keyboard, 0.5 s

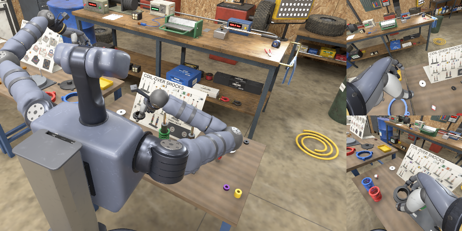R -118 665 890, -46 89 5, 10 0 99, 33, tips 15 13 124, 15 79 125, 6 45 63, -10 42 56, -22 42 51. L -435 505 1223, 41 89 -18, -40 0 -92, 47, tips 15 -4 124, 15 -89 125, 6 -43 74, -10 -40 66, -21 -39 59. Base. Camera 1687, 3 60 80, 100 -5 0

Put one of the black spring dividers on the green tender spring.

R> d83 r55 w31 e7 x15
